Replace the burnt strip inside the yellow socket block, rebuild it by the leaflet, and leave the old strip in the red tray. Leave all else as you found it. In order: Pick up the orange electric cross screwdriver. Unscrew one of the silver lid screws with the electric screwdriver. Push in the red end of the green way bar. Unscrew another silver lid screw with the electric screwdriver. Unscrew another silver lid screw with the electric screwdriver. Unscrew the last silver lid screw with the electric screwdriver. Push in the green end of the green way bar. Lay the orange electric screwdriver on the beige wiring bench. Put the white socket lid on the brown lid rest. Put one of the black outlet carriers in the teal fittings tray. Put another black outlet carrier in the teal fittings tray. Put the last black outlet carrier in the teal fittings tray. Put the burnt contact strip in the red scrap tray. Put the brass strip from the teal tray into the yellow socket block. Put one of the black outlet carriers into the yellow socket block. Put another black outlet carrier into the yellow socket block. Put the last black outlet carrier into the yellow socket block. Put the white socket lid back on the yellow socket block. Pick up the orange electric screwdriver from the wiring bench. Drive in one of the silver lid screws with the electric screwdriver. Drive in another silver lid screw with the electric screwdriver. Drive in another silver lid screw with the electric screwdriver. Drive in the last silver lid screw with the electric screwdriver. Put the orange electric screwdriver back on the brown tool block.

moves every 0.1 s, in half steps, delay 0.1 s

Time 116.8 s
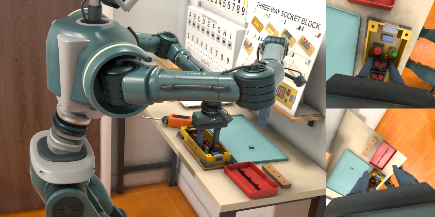C523 R582629549500600500465500406066e557577480 L550674591500600499405500468044e511603654

hold
hold
hold
L500498500
L500502500501500501510
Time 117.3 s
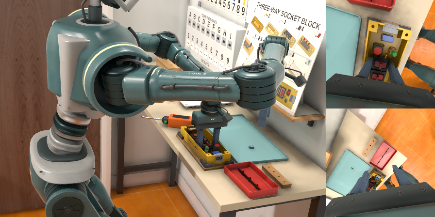C523 R583628549500600500465500406066e557577480 L550674591500600499405500468044e511603654

L499502501501500501508
hold
L500500500
L500498500
L500480500
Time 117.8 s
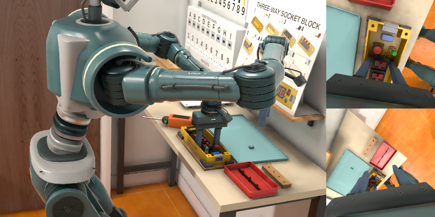C523 R583628550500600500465500406066e557577480 L549674591500600499405499468052e511603654

L500460500
L500448506500498500500e500468508
L498444514500494500540e495462517
L498460534499486499540
